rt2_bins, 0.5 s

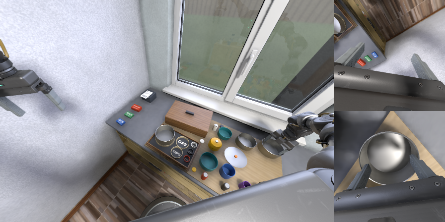R 313 -796 72, 0 0 -100, -99 -16 0, 91. L 470 330 521, 0 0 -100, 0 100 0, 110. Base. Camera 129 -18 780, 68 -15 -72, -22 -98 0

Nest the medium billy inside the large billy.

0 128 128 119 128 128 128 10 128 128 128 128 128 128 0 128 128 128
